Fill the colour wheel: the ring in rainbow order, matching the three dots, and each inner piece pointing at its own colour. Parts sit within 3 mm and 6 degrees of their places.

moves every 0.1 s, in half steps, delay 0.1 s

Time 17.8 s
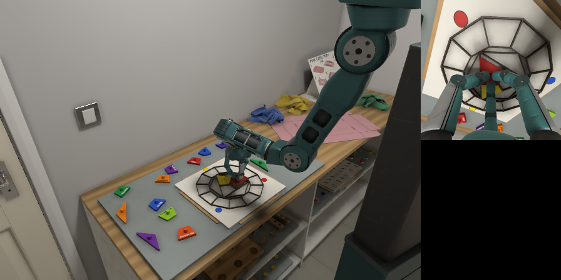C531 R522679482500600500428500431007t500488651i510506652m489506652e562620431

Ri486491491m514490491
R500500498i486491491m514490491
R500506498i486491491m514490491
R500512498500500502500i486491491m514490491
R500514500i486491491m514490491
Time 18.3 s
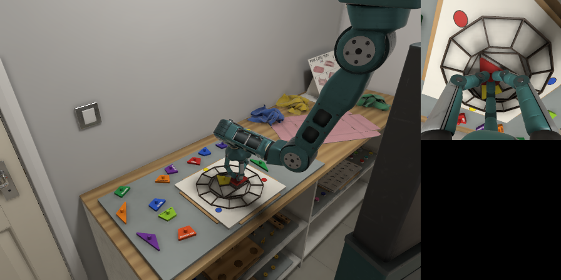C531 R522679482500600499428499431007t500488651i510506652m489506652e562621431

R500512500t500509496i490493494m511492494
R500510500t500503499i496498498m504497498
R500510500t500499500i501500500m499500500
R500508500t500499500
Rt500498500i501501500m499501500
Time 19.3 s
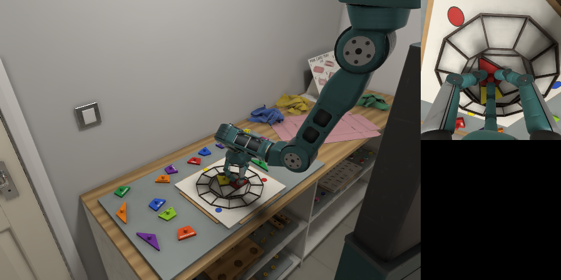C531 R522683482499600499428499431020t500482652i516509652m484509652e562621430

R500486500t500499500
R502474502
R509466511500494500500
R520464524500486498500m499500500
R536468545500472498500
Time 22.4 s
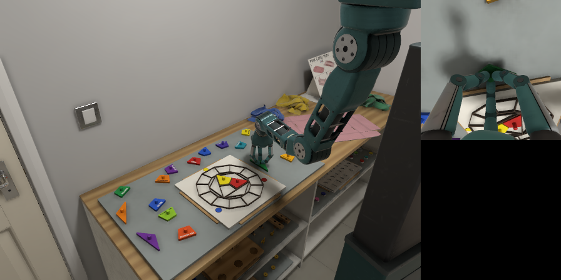C531 R550686517500600500497500400007t500488651i510506652m489506652e574621439

R494464501498510500500
R486452501496524500500
R468452499496548500500
R452462494494570501500
R441478491496584502500
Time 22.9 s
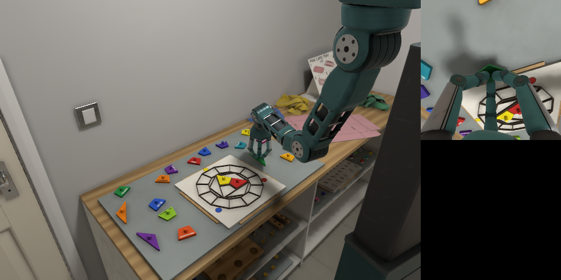C531 R546676517499600498472498404007t500488651i510506652m489506652e569619443

R437490488498590504500
R435496486498592504500
R435498486499592506500
R437500488500592504500
R437500488502592504500
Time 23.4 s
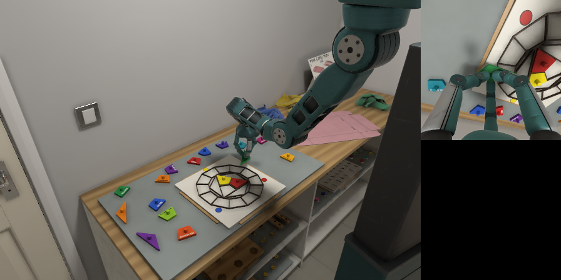C531 R531674513494600498416494446007t500488651i510506652m489506652e558612451

R437500488501590506500
R439502484503588506500
R441500483503588506500
R442498479503590506500
R446498475505590507500
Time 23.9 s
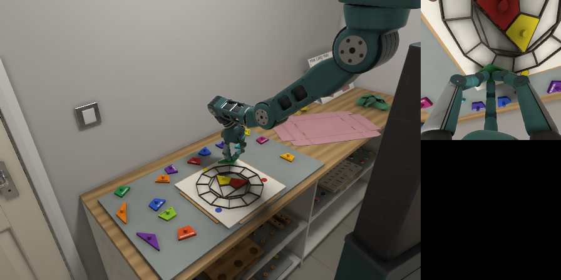C531 R513674509491599508405489530007t500488651i510506652m489506652e542597462

R449500467506592505500
R455500460504592502500
R460498454500592500500
R469500447496592500500
R475500442492592499500
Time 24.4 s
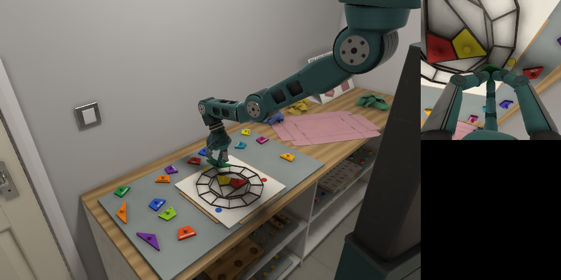C531 R502674500498599516450485585007t500488651i510506652m489506652e538594461

R484502436488590503500
R490502435488584505500
R500506438487576507500
R503510444489564509500
R508520459493546509500
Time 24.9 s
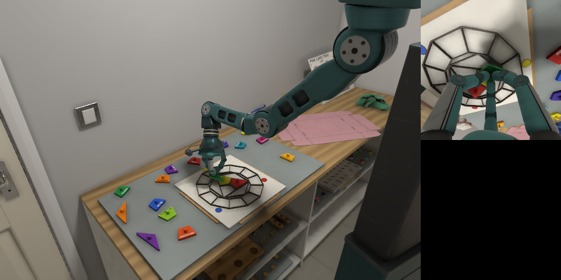C531 R499675482505600503529495596007t500488651i510506652m489506652e549609450

R508526475495528508500
R505520488497514506500
hold
hold
hold
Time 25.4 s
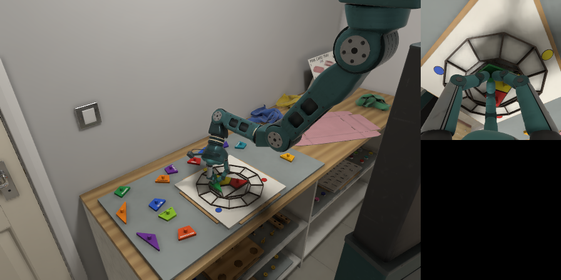C531 R500679477500600500546500589007t500488651i510506652m489506652e553613446

R502506500500500498500
R502514502
R500516502
R500512502t500508496i489494493m511493493
R500510500t500503499i496498498m504497498
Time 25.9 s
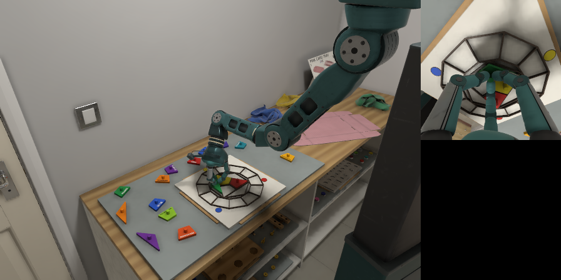C531 R500681478501600500546500589007t500488651i510506652m489506652e553612447

R500510500t500499500i501500500m499500500
R500508500t500499500m499501500
Rt500498500i501501500m499501500
Rt500498500i502501500m498501500
Rt500495500i505503500m496502500
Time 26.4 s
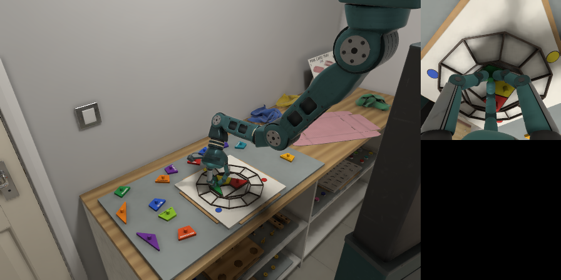C531 R500683478501600500546500589012t500485652i512507652m487507652e552612447

Rm496502500
hold
R500498498i502501500
R500488498t500499500
R498476498
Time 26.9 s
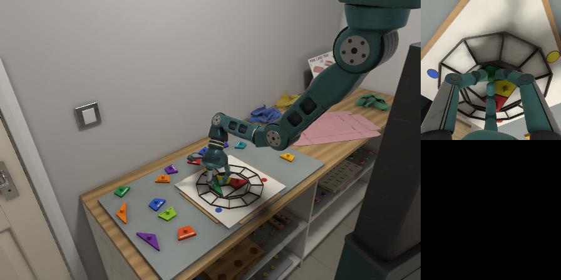C531 R500682478501600500546500589022t500481652i517510652m483510652e553612447

R493466487502496500500
R487464471500490500500
R473470441500480500500
R459478418500472500500
R451486401500468500500
